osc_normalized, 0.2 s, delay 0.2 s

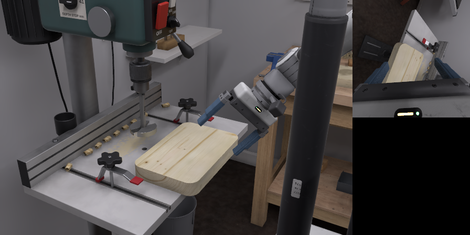R 132 381 152, -38 59 -71, -43 57 70, 110. Camera -622 46 603, 77 46 -44, 51 -86 -1

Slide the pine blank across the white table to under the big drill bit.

[0.129, -0.039, -0.120, -0.063, -0.367, 0.329, -1.00]
